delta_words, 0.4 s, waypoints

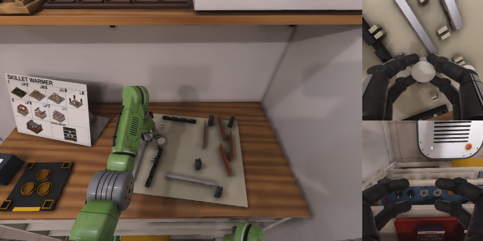R 190 828 63, 0 100 0, -100 0 0, 34, tips 19 -25 130, 18 25 131, -18 25 131, -18 -25 130. L -153 651 466, 3 100 3, -74 0 68, 10, tips 20 13 146, 18 -13 146, -18 -15 146, -18 18 146. Base. Head 0 49. Camera 1595, 0 75 66, 100 0 0

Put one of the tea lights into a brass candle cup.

R right 0t500500500i500500500m500500500r500500500 L left 142 down 1 near 55 tipaway 1 ccw 14 tipright 1 close 10t499490496i500513495m500515494r500485494 B500500500 E499500
